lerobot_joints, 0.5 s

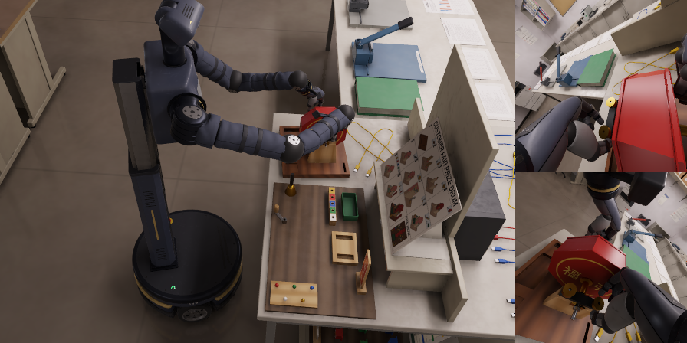R joints 74 16 -83 56 100 -55 -43, 647 -14 177, 0 -1 -100, 29 96 -1, 17, tips 15 24 124, 15 70 126, 6 43 71, -10 41 63, -21 39 57. L joints 40 14 -38 91 2 -99 61, 612 153 176, -1 0 -100, -86 -50 1, 16, tips 15 -25 124, 15 -69 126, 6 -43 74, -10 -40 66, -22 -39 59. Torso joints 756. Base. Camera 45 -1425 1535, 14 67 -73, 98 -18 2
{"right_j1.pos": 74.3, "right_j2.pos": 16.1, "right_j3.pos": -82.8, "right_j4.pos": 55.6, "right_j5.pos": 100.2, "right_j6.pos": -54.6, "right_j7.pos": -42.9, "right_grip.pos": 18, "right_thumb_x.pos": 15.3, "right_thumb_y.pos": 24.3, "right_thumb_z.pos": 124.3, "right_index_x.pos": 14.9, "right_index_y.pos": 69.8, "right_index_z.pos": 125.9, "right_middle_x.pos": 6.3, "right_middle_y.pos": 43.1, "right_middle_z.pos": 70.9, "right_ring_x.pos": -9.8, "right_ring_y.pos": 40.8, "right_ring_z.pos": 63.5, "right_little_x.pos": -21.5, "right_little_y.pos": 38.9, "right_little_z.pos": 57.0, "left_j1.pos": 40.0, "left_j2.pos": 14.4, "left_j3.pos": -37.9, "left_j4.pos": 91.5, "left_j5.pos": 1.6, "left_j6.pos": -99.2, "left_j7.pos": 60.8, "left_grip.pos": 17, "left_thumb_x.pos": 15.2, "left_thumb_y.pos": -25.0, "left_thumb_z.pos": 124.5, "left_index_x.pos": 15.3, "left_index_y.pos": -69.3, "left_index_z.pos": 125.6, "left_middle_x.pos": 5.9, "left_middle_y.pos": -43.2, "left_middle_z.pos": 73.9, "left_ring_x.pos": -9.7, "left_ring_y.pos": -39.8, "left_ring_z.pos": 65.6, "left_little_x.pos": -21.6, "left_little_y.pos": -39.2, "left_little_z.pos": 59.3, "t1.pos": 755.7, "forward.pos": 0.0, "left.pos": 0.0, "turn_left.pos": 0.0}

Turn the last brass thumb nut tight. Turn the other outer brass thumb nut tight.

{"right_j1.pos": 74.3, "right_j2.pos": 16.0, "right_j3.pos": -82.9, "right_j4.pos": 55.5, "right_j5.pos": 100.1, "right_j6.pos": -54.6, "right_j7.pos": -42.8, "right_grip.pos": 9, "right_thumb_x.pos": 15.4, "right_thumb_y.pos": 27.6, "right_thumb_z.pos": 124.4, "right_index_x.pos": 15.9, "right_index_y.pos": 59.6, "right_index_z.pos": 125.5, "right_middle_x.pos": 6.3, "right_middle_y.pos": 43.1, "right_middle_z.pos": 73.9, "right_ring_x.pos": -9.8, "right_ring_y.pos": 39.8, "right_ring_z.pos": 66.5, "right_little_x.pos": -21.5, "right_little_y.pos": 38.9, "right_little_z.pos": 60.0, "left_j1.pos": 40.1, "left_j2.pos": 14.4, "left_j3.pos": -37.9, "left_j4.pos": 91.5, "left_j5.pos": 1.5, "left_j6.pos": -99.2, "left_j7.pos": 60.9, "left_grip.pos": 11, "left_thumb_x.pos": 15.0, "left_thumb_y.pos": -26.2, "left_thumb_z.pos": 124.6, "left_index_x.pos": 15.4, "left_index_y.pos": -58.7, "left_index_z.pos": 125.8, "left_middle_x.pos": 5.7, "left_middle_y.pos": -43.4, "left_middle_z.pos": 74.2, "left_ring_x.pos": -9.7, "left_ring_y.pos": -39.7, "left_ring_z.pos": 64.9, "left_little_x.pos": -21.5, "left_little_y.pos": -39.2, "left_little_z.pos": 59.4, "t1.pos": 755.7, "forward.pos": 0.0, "left.pos": 0.0, "turn_left.pos": 0.0}
